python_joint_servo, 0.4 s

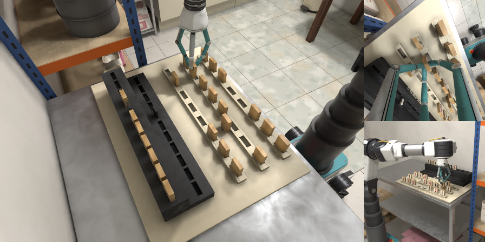R joints 116 74 -122 110 -90 76 95, 455 -348 902, 7 0 -100, -48 88 -3, 6, tips 0 -4 198, 15 10 199, -6 3 197. Torso joints 338. Base. Camera 749 209 1457, -23 -53 -81, -89 46 -5
arm.servo_j([2.025, 1.297, -2.123, 1.922, -1.571, 1.327, 1.667])
arm.gripper.move(0.006)
arm.move_thumb(0.000, -0.004, 0.198)
arm.move_index(0.015, 0.010, 0.199)
arm.move_middle(-0.006, 0.003, 0.197)
torso.move(0.338)
base.move(0.000, 0.000, 0.000)

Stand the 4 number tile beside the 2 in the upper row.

arm.servo_j([2.094, 1.134, -2.074, 1.702, -1.425, 1.417, 1.571])
arm.gripper.move(0.000)
arm.move_thumb(0.000, 0.006, 0.194)
arm.move_index(-0.003, -0.003, 0.192)
arm.move_middle(0.006, -0.003, 0.193)
torso.move(0.336)
